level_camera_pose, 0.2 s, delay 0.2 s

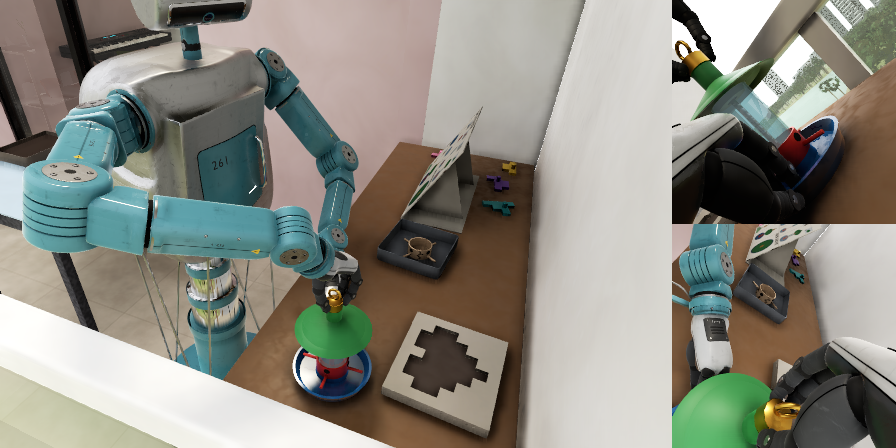R 12 560 598, -1 100 -1, 74 1 67, 24, tips 15 29 124, 23 68 124, 6 67 124. L 6 735 676, 5 87 -50, -9 50 86, 0, tips 15 -41 124, 23 -55 126, 4 -57 124. Base. Camera 757, 1 55 84, 100 -3 0
R503640399499600499574501567024t500500500i500500500m500500500 L501684419505587450491550586000t500500500i500500500m500500500 B500500500

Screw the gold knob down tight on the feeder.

R503640400500600500597500525009t501515496i499493498m500492497 L501684419505587451491550586000t502479491i498515494m500506497
